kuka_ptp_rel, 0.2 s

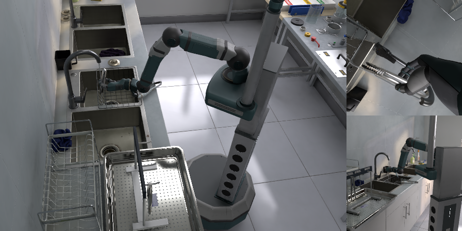R joints -21 70 93 -73 -80, 727 224 163, 96 -27 -11, 28 95 12, 19, tips 16 27 125, 24 60 126, 7 62 126. Torso joints 772. Base. Camera -214 1374 1376, 28 -65 -71, -89 -45 7

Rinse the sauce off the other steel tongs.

PTP_REL {A1 -1.35, A2 -3.22, A3 4.90, A4 0.97, A5 -0.36}
GRIP(3.9)
